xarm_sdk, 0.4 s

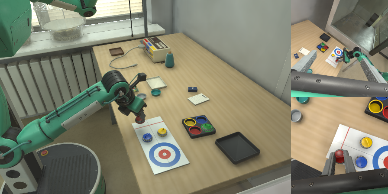R 533 -229 82, 36 30 -89, 65 -76 1, 21. L 527 75 504, 35 -82 -46, -83 -50 26, 110. Camera 476 -895 623, 10 82 -57, 99 -16 -5
right.set_servo_cartesian([533.4, -228.7, 81.5, 179.5, -27.6, 41.0])
right.set_gripper_position(159)
left.set_servo_cartesian([526.7, 75.0, 504.1, 150.3, -58.2, -33.0])
left.set_gripper_position(850)

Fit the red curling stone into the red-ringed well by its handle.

right.set_servo_cartesian([624.5, -263.7, 91.9, 178.9, -27.5, 36.9])
right.set_gripper_position(2)
left.set_servo_cartesian([527.7, 75.2, 503.6, 150.3, -58.2, -33.1])
